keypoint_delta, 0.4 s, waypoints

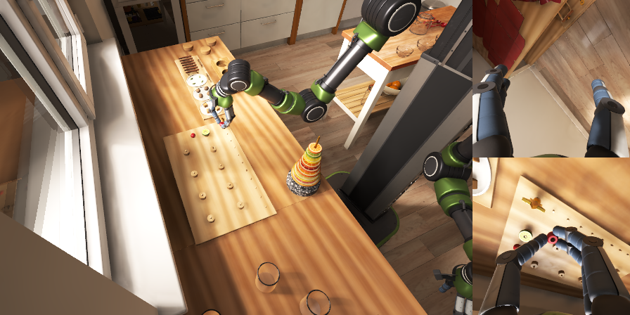R -58 709 723, -2 100 -7, 84 -1 -54, 9, tips 0 -14 145, 12 11 147, -12 13 147. L 657 922 124, -8 89 -45, 39 45 81, 126, tips 0 75 145, 12 -74 147, -12 -74 147. Base. Camera 1640, 0 79 61, 100 0 0

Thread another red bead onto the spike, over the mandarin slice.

R532478463508499483498500505t500505499i500495499m500496498 L500500500 B500500500
